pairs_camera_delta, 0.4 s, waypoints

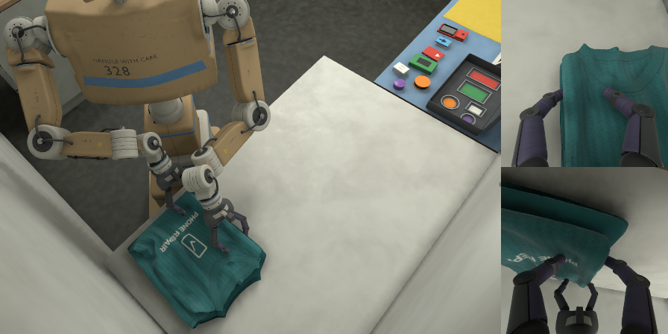R -185 113 1208, 47 75 47, 59 -66 46, 57, tips 0 -38 146, 0 36 146. L -44 218 1138, 40 80 45, -71 58 -40, 56, tips 0 37 146, 0 -35 147. Base. Camera 1163, -6 -49 -87

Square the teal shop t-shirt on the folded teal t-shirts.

R: position x=+6 y=-7 z=+2 rotation rx=+2.6 ry=+1.6 rz=-1.0 grip=-1 thumb thumb_x=+0 thumb_y=+1 thumb_z=+0 index index_x=+0 index_y=+1 index_z=+0 | L: position x=+6 y=-7 z=+1 rotation rx=+2.2 ry=+1.9 rz=-1.1 grip=+1 thumb thumb_x=+0 thumb_y=+0 thumb_z=+0 index index_x=+0 index_y=-1 index_z=+0
